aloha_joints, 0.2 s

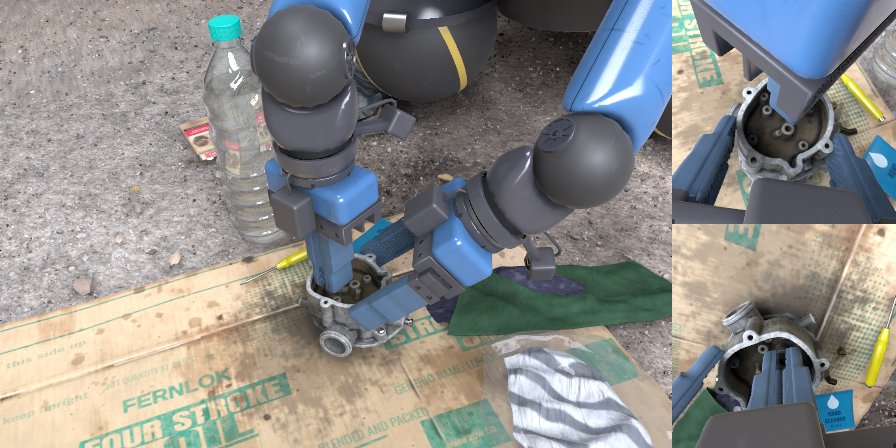R joints -12 37 37 0 -74 29, 605 -100 67, -1 0 -100, -29 -96 0, 6. L joints -14 33 25 64 -48 -100, 596 -62 59, 23 -74 -64, -95 -30 0, 76. Torso joints 20. Camera 1003 143 491, -68 -40 -62, -44 89 -9
[-0.239, 0.577, 0.434, 1.110, -0.833, -1.748, 0.81, -0.214, 0.637, 0.650, 0.008, -1.298, 0.509, 0.06, 0.020]

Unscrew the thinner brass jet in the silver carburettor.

[-0.238, 0.576, 0.436, 1.105, -0.838, -1.750, 0.70, -0.215, 0.633, 0.657, -0.003, -1.292, 0.051, 0.17, 0.020]
